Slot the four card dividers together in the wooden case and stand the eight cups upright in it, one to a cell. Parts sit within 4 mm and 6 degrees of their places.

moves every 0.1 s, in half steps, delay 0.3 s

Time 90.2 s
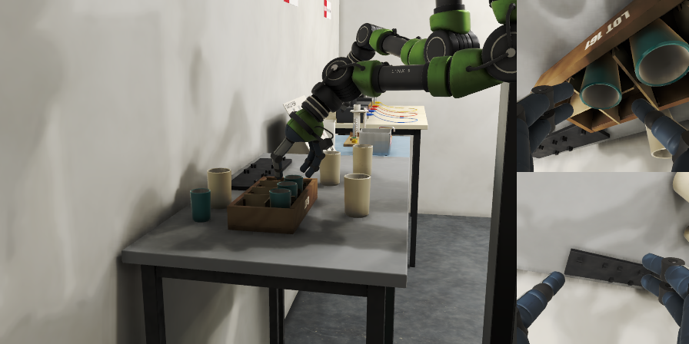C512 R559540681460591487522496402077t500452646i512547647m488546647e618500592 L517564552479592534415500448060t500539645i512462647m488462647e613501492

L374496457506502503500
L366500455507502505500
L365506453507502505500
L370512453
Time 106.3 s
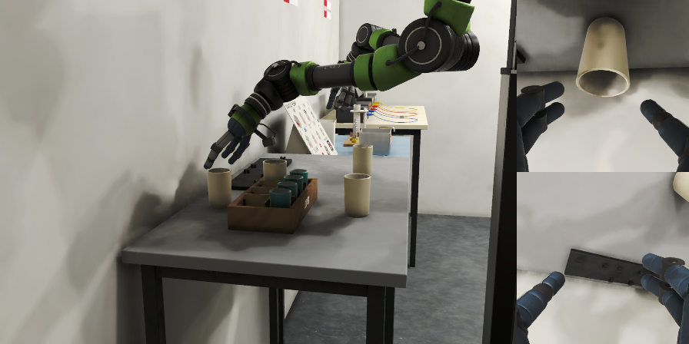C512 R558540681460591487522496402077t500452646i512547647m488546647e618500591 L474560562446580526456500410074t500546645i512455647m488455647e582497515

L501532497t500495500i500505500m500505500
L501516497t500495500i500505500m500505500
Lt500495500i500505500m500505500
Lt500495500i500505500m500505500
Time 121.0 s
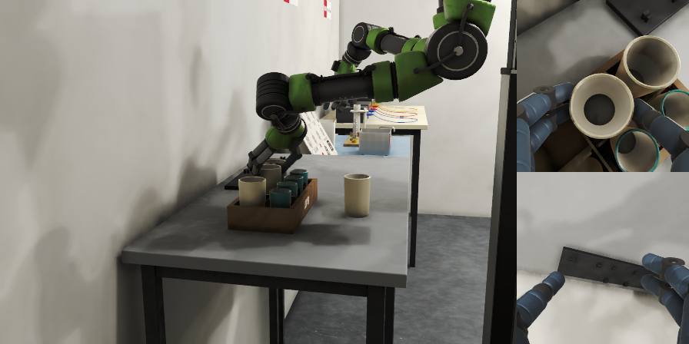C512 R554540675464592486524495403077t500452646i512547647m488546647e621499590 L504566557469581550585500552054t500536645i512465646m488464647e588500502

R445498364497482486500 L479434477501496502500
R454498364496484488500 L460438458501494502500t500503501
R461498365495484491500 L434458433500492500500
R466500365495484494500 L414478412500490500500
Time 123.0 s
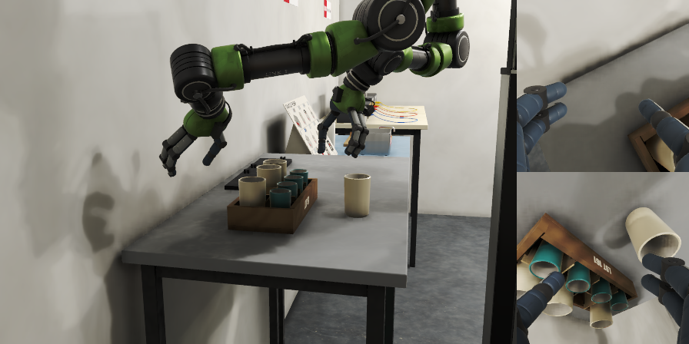C512 R544555556474592472563494423077t500452646i512547647m488546647e624499625 L463552516461581545575500566072t500545646i512456646m488456647e555487491

R513506482
R506502495
hold
hold
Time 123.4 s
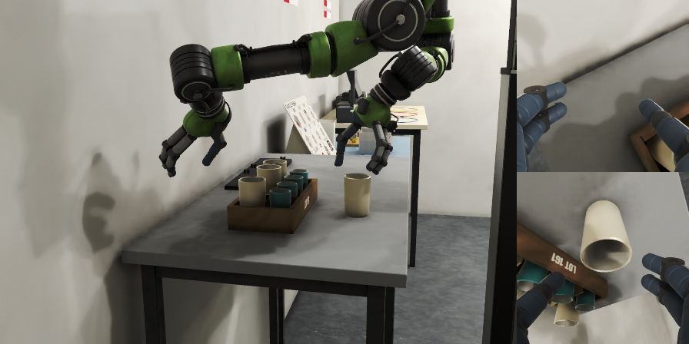C512 R551559542466589470566500425077t500452646i512547647m488546647e617500623 L463552515461581545575500566072t500545646i512456646m488456647e555487491

L503498501
hold
hold
R504500503
L504498503
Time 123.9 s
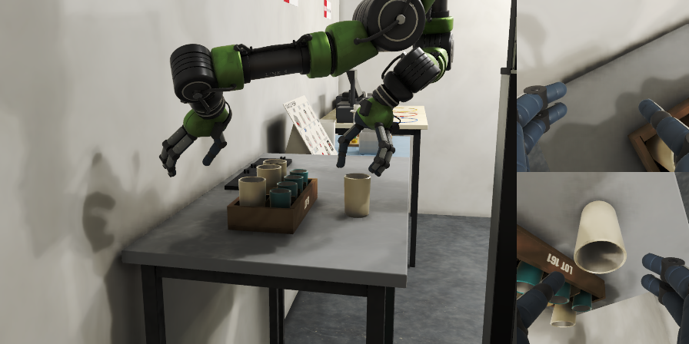C512 R552560540466589470566500425077t500452646i512547647m488546647e617500623 L463552516461581545575500566072t500545646i512456646m488456647e555487491

R502500504
hold
hold
hold
R503506501t500504500i500497500m500496500
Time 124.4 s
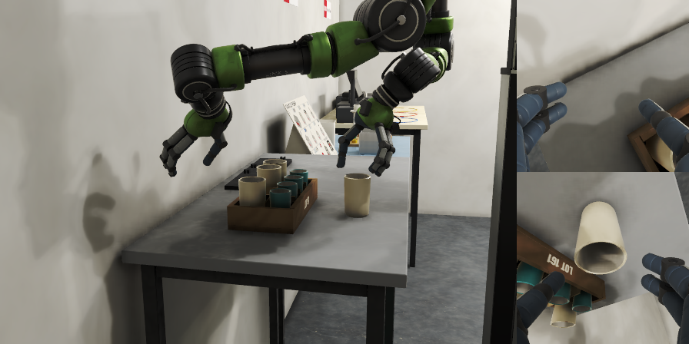C512 R552560541466589470566500425077t500452646i512547647m488546647e617500623 L463552516461581545575500566072t500545646i512456646m488456647e555487491

R504514503t500505500i500496500m500495500
R502530504t500505500i500496500
R502540504t500505500i500496500m500495500
R502538504t500505500i500496500m500495500
R502528504t500505500i500495500m500495500
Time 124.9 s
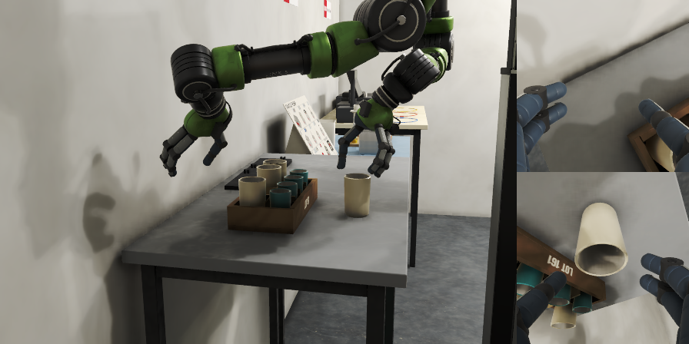C512 R552561541466589470566500425072t500455646i512545647m488544647e617500623 L463552516461581545575500566072t500545646i512456646m488456647e555487491

Rt500505500i500495500m500495500
Rt500505500i500495500m500495500
Rt500505500i500495500m500495500
Rt500505500i500495500m500495500
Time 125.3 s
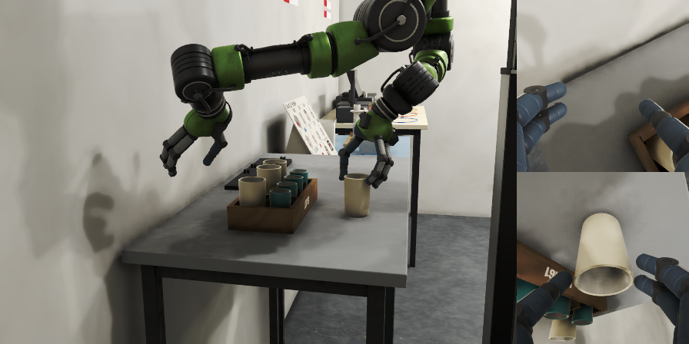C512 R552567541466589470566500425061t500461646i512540647m488538647e617501622 L463552516461581545575500566072t500545646i512456646m488456647e555487491

Rt500501500i500494500m500500499
Rt500499500i500494500
R502494499t500504499i500498499m500497499
R500484500t500509499i500497499m500494500
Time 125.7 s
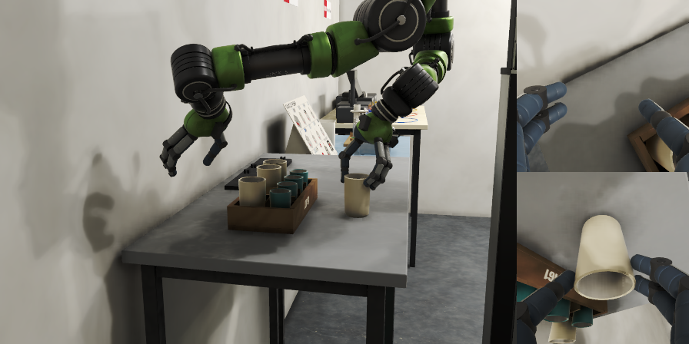C512 R552568542466589470566500425052t500466646i512534647m488535647e617501622 L463552516461581545575500566072t500545646i512456646m488456647e555487491

R489460501500494500500t500512498i500495499m500492500
R474434502500486500500t500510498i500494499m500492499
R440410502500468500500i500492499
R404398502500450500500m500491498
R372400505500436500500
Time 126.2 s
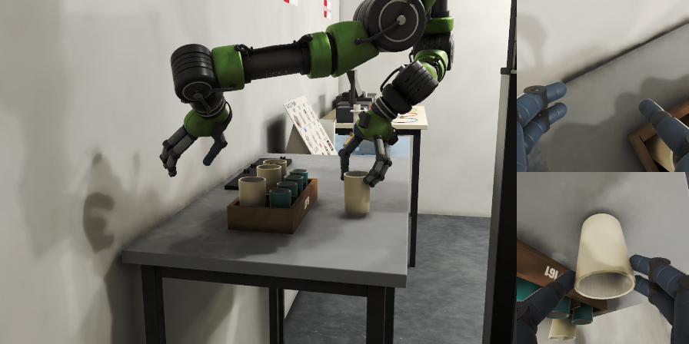C512 R552565541467589470567500426050t500467646i512534647m488535647e617500623 L463552516461581545575500566072t500545646i512456646m488456647e555487491

R352412507501428502500
R344438507501422502500
R344464507502422504500
R355488507500428504500
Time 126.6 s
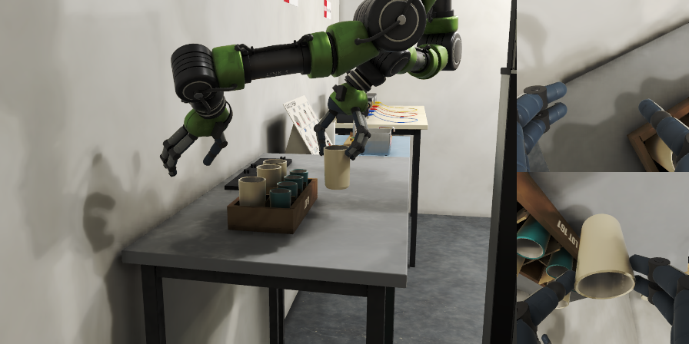C512 R537550541477590462584498446050t500467645i512533647m488534646e620501619 L463552516461580545575500566072t500545646i512456646m488456647e555487491

R376506508500438504500
R413530507499456503500
R451548505499472503500
R483548502
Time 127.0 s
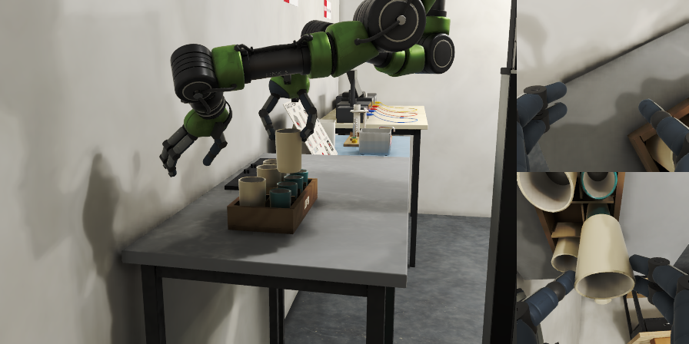C512 R511542542496590456599499489050t500467645i512533647m488534646e606502606 L463552516461581545575500566072t500545646i512456646m488456647e555487491

R496534502
R503516501
hold
R503500501
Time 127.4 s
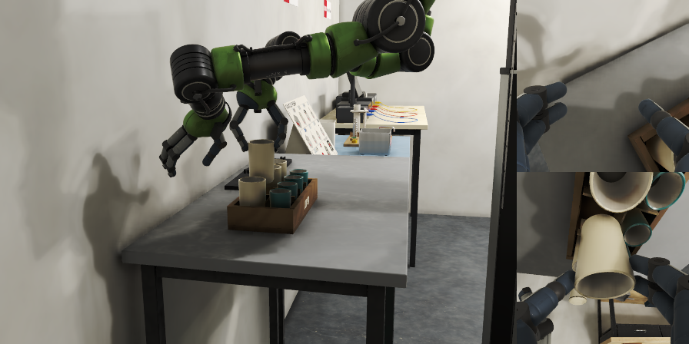C512 R498549542505590456599500510050t500467645i512533647m488534646e594500601 L463552516461581545575500566072t500545646i512456646m488456647e555487491

hold
hold
R502502504497500499500
R503506505495500498500
